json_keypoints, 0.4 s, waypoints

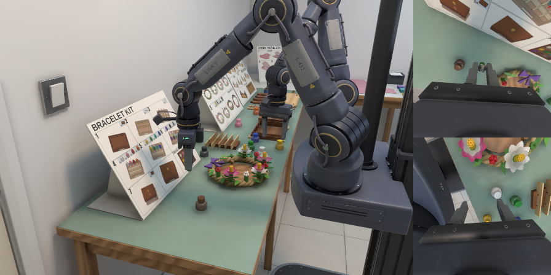R 268 -135 102, 0 0 -100, 98 -20 -1, 64. L 470 213 108, 1 0 -100, 28 -96 0, 18. Base. Camera 111 1046 549, 32 -88 -36, -94 -34 -1
{"right": {"points": [269.0, -135.5, 222.0, 227.1, -126.6, 102.2, 309.8, -143.6, 101.8]}, "left": {"points": [469.1, 212.9, 228.5, 475.2, 194.8, 108.5, 464.6, 231.5, 108.5]}, "base": [0.0, 0.0, 0.000]}

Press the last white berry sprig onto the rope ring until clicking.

{"right": {"points": [268.9, -225.4, 222.0, 227.4, -217.1, 102.0, 310.1, -234.1, 101.9]}, "left": {"points": [449.0, 116.9, 228.3, 451.6, 106.9, 108.3, 445.8, 126.3, 108.3]}, "base": [0.0, 0.2, 0.000]}
